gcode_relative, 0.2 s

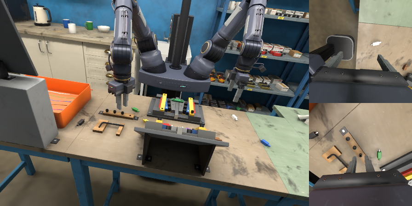R 545 -214 62, 0 0 -100, -87 50 0, 25. L 347 299 102, 0 -1 -100, 100 0 0, 108. Base. Camera 1174 -26 487, -85 -6 -52, -14 99 10

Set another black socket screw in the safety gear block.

T1 G91 G1 X0.7 Y1.7 Z-8.1
